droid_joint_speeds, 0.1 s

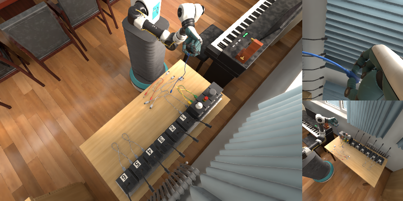R joints 76 -5 94 -41 -101 -64, 549 -344 556, 17 -87 -47, 98 19 0, 2, tips 18 34 106, 18 57 108, 7 45 63, -10 43 56, -22 42 51. Torso joints 325. Base. Camera 690 -856 1199, -21 28 -94, 80 61 0

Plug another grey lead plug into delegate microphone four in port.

[0.00, 0.01, 0.00, 0.02, 0.00, 0.01, 1.00, 0.000, 0.000, 0.000, 0.000, 0.000, 0.000, 0.000, 0.000, 0.000, 0.000, 0.000, 0.000, 0.000, 0.000, 0.000, 0.000, -0.088, 0.213, 0.33]
